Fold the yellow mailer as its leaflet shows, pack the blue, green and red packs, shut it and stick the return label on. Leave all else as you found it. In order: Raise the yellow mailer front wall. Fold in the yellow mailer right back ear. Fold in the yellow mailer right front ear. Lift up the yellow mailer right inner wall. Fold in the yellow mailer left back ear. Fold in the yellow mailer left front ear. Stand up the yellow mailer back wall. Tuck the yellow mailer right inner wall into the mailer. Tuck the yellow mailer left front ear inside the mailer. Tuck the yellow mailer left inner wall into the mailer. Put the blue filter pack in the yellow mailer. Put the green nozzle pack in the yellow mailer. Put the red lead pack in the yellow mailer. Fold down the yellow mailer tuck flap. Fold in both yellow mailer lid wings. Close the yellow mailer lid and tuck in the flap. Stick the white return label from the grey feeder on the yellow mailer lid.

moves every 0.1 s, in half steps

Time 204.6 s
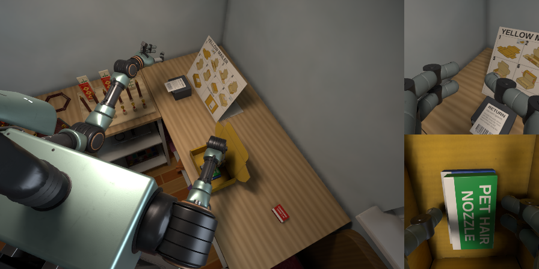C560 R523761352501600498591500541065t500458646i512540646m488541647e499693277 L452682468542532585587514453028t500523646i512478646m488478646e402677343

R497438499
R496428499
R498432494t500496500i500504500m500504500
R509454476496504501500t500495500i500506500m500505500
R522480451494510502500i500505500m500505500
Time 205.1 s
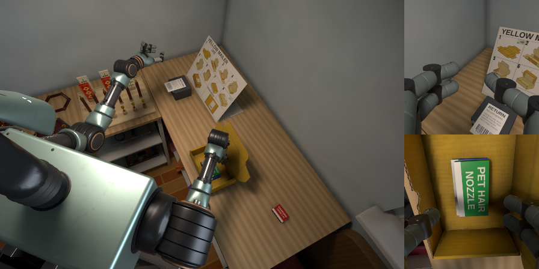C560 R524746350501600497592500540071t500455646i512543647m488543647e498693276 L452682468542531585587514453028t500523646i512478646m488478646e402677343

R534490422490514503500
R540492401487512506500
R542498394483508507500
R542504396482504508500
R547510397478500509500
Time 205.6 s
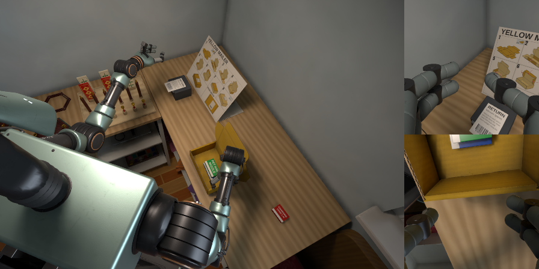C560 R535745322495598483595510531075t500453646i512546647m488546647e513693258 L452682468542531585587514452028t500523646i512478646m488478646e402677343

R552514399476498512500
R558516406479498513500
R566516412479496513500
R577516419483496514500
R586514426488498514500
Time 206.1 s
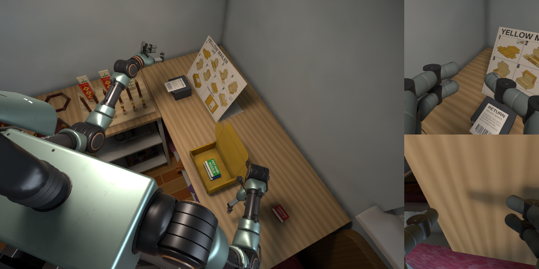C560 R551750300485593466592526530075t500453646i512546647m488546647e535684244 L452682468542531585587514452028t500523646i512478646m488478646e402677344

R595512442495502512500
R605510456502502508500
R609506473511500503500
R611502487518500498500
R607500506525496492500
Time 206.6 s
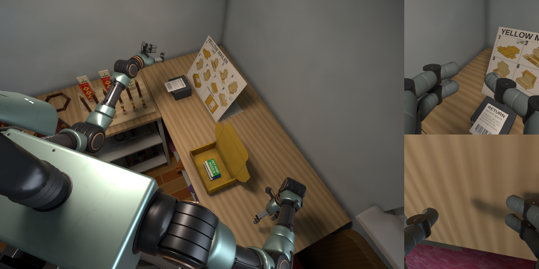C560 R582753290479594473590529532075t500453646i512546647m488546647e551672242 L452682468542532585587514452028t500523646i512478646m488478646e402677344

R605498521529492486500
R600496537530488482500
R589494549531484478500
R568492549526484477500
R547492542521486481500
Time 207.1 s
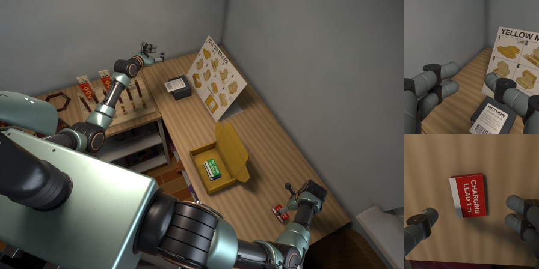C560 R606752301497600497588504547075t500453646i512546647m488546647e557667247 L452682468542532585587514453028t500523646i512478646m488478646e402677344

R523494524511492488500
hold
hold
hold
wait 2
R496496499
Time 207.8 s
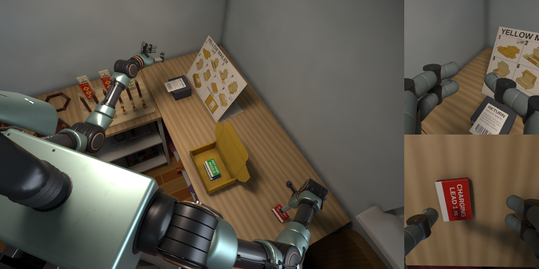C560 R609752303501600500587500550075t500453646i512546647m488546647e557667248 L452682468542532585587514453028t500523646i512478646m488478646e402677344

R494496500
hold
hold
hold
R480496477501494502500
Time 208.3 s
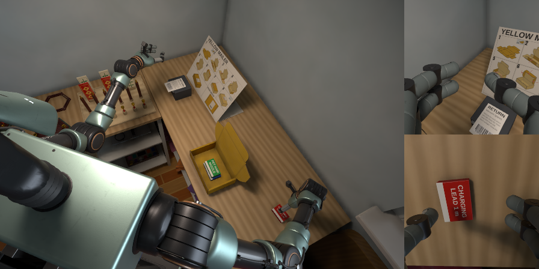C560 R608752303500600500587500550075t500453646i512546647m488546647e557667247 L452682468542532585587514453028t500523646i512478646m488478646e402677344

R466496459501490502500
R473496467
R487496487502498499500
hold
hold
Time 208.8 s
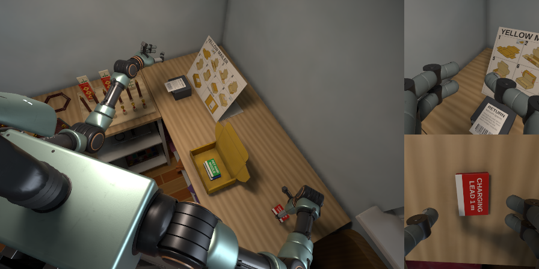C560 R603751298500600501584499554075t500453646i512546647m488546647e558664239 L452682468542531585587514453028t500523646i512478646m488478646e402677344

hold
hold
R499516496t500505500i500495500m500495500
R499536498
R496544501
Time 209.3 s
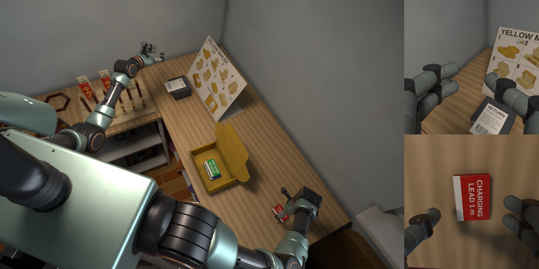C560 R604756298500600500584500554069t500456646i512543647m488543647e556666241 L452682468542531585587514453028t500523646i512478646m488478646e402677344

R498544501t500503500
R498542501t500500499
R497538499t500501500m500499500
R497524499
hold
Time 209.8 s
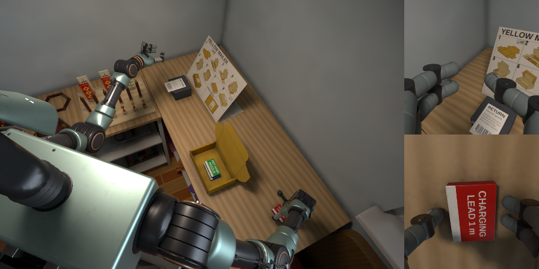C560 R604767298500600500584500554065t500459646i512541647m488541647e552673248 L452682468542532585587514453028t500523646i512478646m488478646e402677344

hold
Rt500504500i500496500m500496500
Rt500505500i500495500m500495500
Rt500505500i500495500m500495500
Rt500505500i500495500m500495500
Rt500505500i500495500m500495500
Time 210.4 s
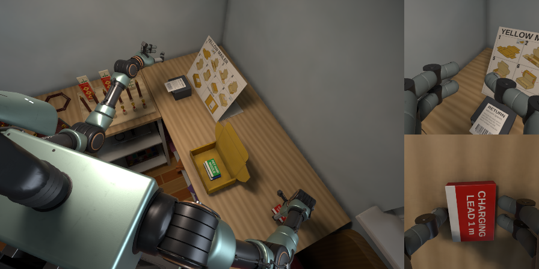C560 R604767298500600500584500554056t500464646i512537647m488536647e552673248 L452682468542532585587514453028t500523646i512478646m488478646e402677344

Rt500505500i500495500m500495500
Rt500505500i500495500m500495500
Rt500502500i500495500m500495500
Rt500502499i500499499m500498499
Rt500506498i500497499m500496499
Rt500510498i500495499m500494499
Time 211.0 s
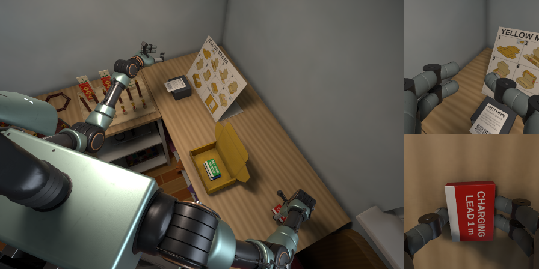C560 R604767298500600500584500554047t500467646i512532646m488531647e552673248 L452682468542531585587514453028t500523646i512478646m488478646e402677344

Rt500510498i500494499m500494499
Ri500493499m500493499
hold
hold
R497472499
R497448499
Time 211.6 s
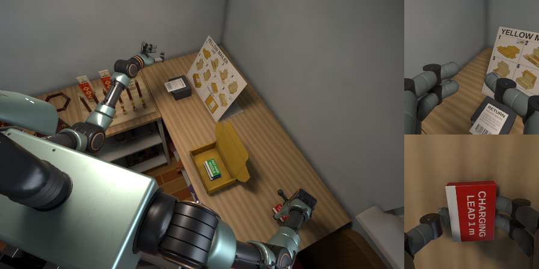C560 R604763299500600501584499554045t500469645i512532646m488532647e553672247 L452682468542532585587514453028t500523646i512478646m488478646e402677344

R497438497
R494444494498500501500
R478464484489502504500
R455486472479506507500
R424494466470508505500
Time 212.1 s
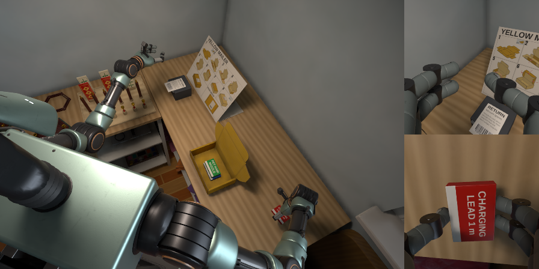C560 R597754294497599489586508551045t500469645i512532646m488532647e556666240 L452682468542532585587514453028t500523646i512478646m488478646e402677344

R403490466465508503500
R392484478468508498500
R388478498475506493500
R391474520484506490500
R397470539493506490500
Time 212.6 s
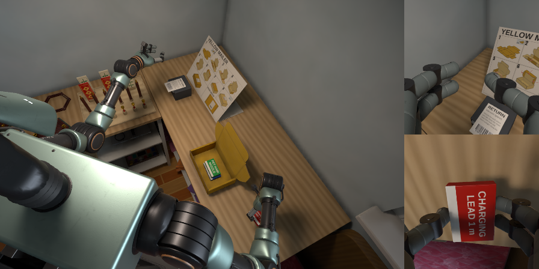C560 R568749293501595468589514542045t500469645i512532646m488532647e545676238 L452682468542531585587514453028t500523646i512478646m488478646e402677344

R402470555501506491500
R410474565508508493500
R417476575515508493500
R423478581517508494500
R427484587518506498500
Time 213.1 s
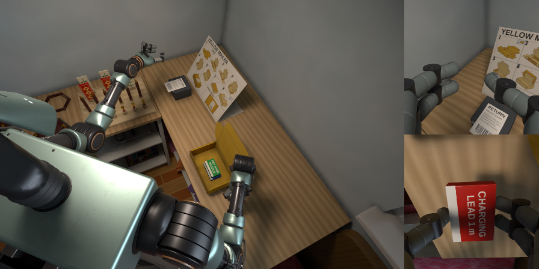C560 R546743313505597478593504537045t500469645i512532646m488532647e524690248 L452682468542531585587514453028t500523646i512478646m488478646e402677344

R434488589520504502500
R438494594520502504500
R440498595520500504500
R441502592518496503500
R441504590516492503500
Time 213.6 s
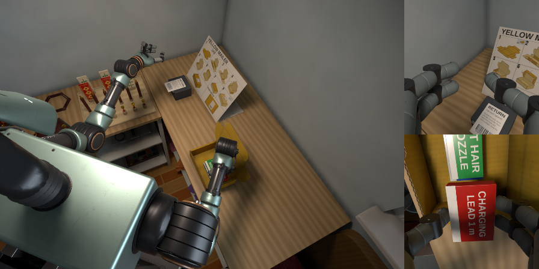C560 R530743340502600495593500538045t500469645i512532646m488532647e505694266 L452682468542532585587514453028t500523646i512478646m488478646e402677344

R451504575512492505500
R463504554509492503500
R479502528
hold
R499498496503500501500
